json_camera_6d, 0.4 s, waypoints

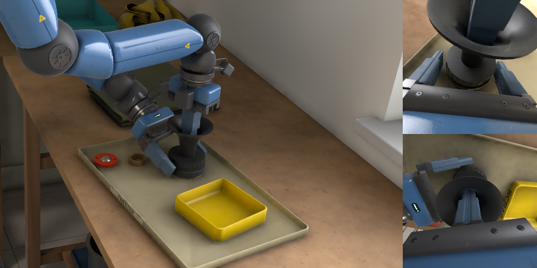R -25 3 1368, -11 88 47, 82 35 -45, 0. L -36 55 1401, 64 73 -24, -62 30 -73, 94. Base. Camera 736, 11 -88 -47
{"right": {"position": [-0.025, 0.003, 1.368], "rotation": [0.559, -0.335, 0.759, 0.822, 0.348, -0.451], "gripper": 0.000}, "left": {"position": [-0.036, 0.055, 1.401], "rotation": [0.453, -0.617, -0.643, -0.617, 0.303, -0.726], "gripper": 0.094}, "base": [0.000, 0.000, 0.000]}

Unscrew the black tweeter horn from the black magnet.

{"right": {"position": [-0.025, 0.003, 1.368], "rotation": [0.554, -0.333, 0.763, 0.825, 0.347, -0.447], "gripper": 0.013}, "left": {"position": [-0.036, 0.055, 1.401], "rotation": [0.450, -0.607, -0.655, -0.625, 0.310, -0.717], "gripper": 0.071}, "base": [0.000, 0.000, 0.000]}
